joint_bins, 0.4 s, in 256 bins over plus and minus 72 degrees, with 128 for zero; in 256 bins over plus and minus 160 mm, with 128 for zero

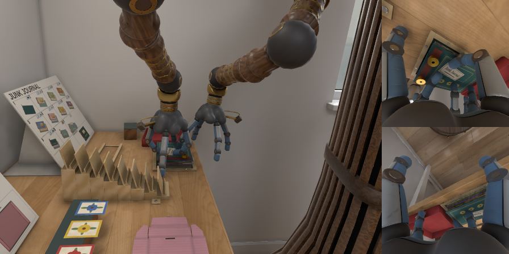R joints -77 62 135 125 148 77 79, 415 -207 36, 12 7 -99, 84 53 14, 195, tips 0 -110 179, 110 0 179, 0 110 179, -110 0 179. L joints 15 73 -123 95 -114 53 97, 534 -78 38, 1 -14 -99, 100 8 0, 30, tips 0 25 162, 117 0 177, 0 -24 162, -120 0 175. Torso joints 505. Base. Camera 318 795 434, 15 -94 -30, -98 -18 6

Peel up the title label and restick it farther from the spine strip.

128 128 128 128 128 128 128 242 128 128 128 128 128 128 128 127 128 128 128 128 128 128 128 128 128 128 128 35 128 129 128 138 128 123 128 127 129 120 128 123 128 128 128 128
